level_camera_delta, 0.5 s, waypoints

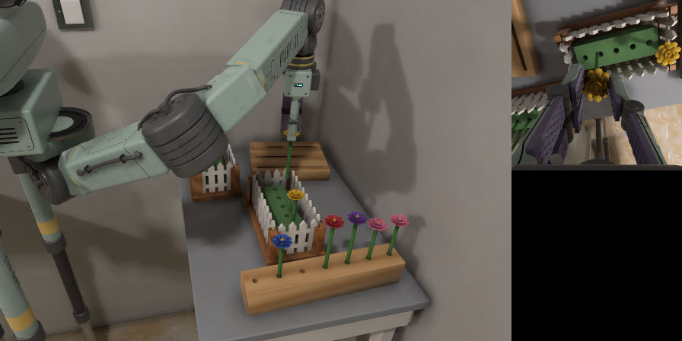R 92 404 779, -1 100 0, 1 0 -100, 25. Camera 662, 2 55 83, 100 -3 0

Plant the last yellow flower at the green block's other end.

R505500532501500499496
